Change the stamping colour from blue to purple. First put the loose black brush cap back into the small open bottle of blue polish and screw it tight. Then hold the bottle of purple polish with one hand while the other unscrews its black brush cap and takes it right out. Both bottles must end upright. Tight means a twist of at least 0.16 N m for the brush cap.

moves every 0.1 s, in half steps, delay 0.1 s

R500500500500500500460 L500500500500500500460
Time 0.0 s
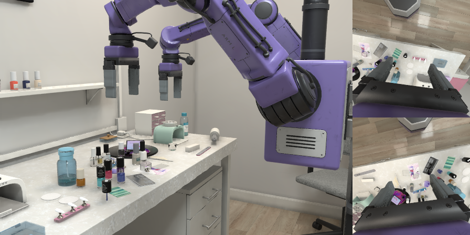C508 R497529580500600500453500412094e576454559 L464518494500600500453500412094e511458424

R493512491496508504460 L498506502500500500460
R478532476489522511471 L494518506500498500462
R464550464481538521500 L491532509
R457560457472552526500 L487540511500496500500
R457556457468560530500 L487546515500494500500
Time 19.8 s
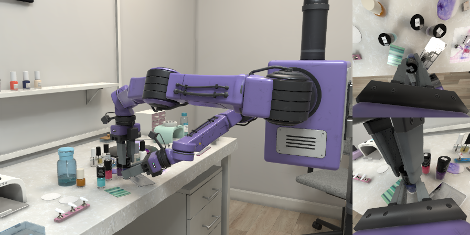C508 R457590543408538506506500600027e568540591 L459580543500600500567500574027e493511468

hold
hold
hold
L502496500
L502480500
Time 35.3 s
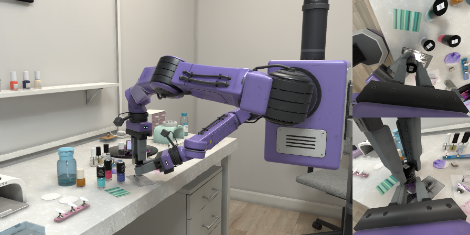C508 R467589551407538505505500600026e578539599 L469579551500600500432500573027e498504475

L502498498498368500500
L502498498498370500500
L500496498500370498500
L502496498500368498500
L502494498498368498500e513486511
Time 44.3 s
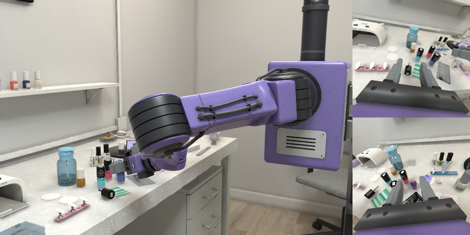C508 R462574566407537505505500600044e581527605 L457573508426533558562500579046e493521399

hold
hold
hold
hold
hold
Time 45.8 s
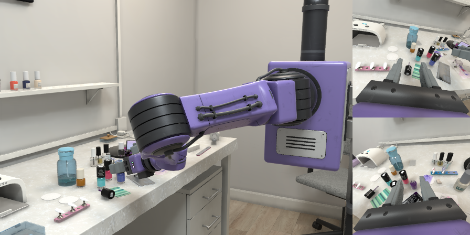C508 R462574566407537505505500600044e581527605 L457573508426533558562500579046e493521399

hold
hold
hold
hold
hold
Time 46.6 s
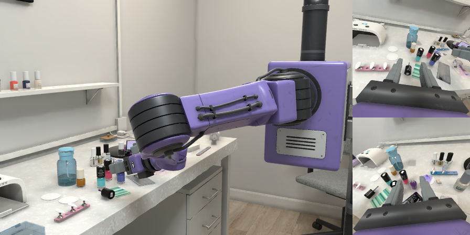C508 R462574566407537505505500600044e581527605 L457573508426533558562500579046e493521399

done
